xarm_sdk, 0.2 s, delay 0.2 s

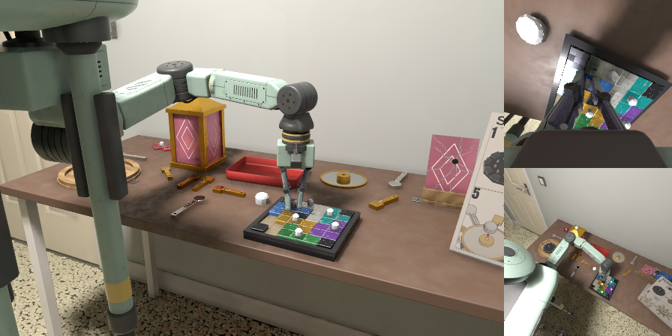R 447 -410 41, 0 0 -100, 16 -99 0, 12. Base. Camera -448 -530 451, 91 23 -34, 24 -97 -1
arm.set_servo_cartesian([446.8, -410.4, 41.5, -179.9, 0.1, 8.9])
arm.set_gripper_position(88)
base.move(0.0, 0.0, 0.0)

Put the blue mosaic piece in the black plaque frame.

arm.set_servo_cartesian([447.2, -410.6, 41.6, -180.0, 0.1, 8.9])
arm.set_gripper_position(189)
base.move(-0.1, 0.0, 0.0)
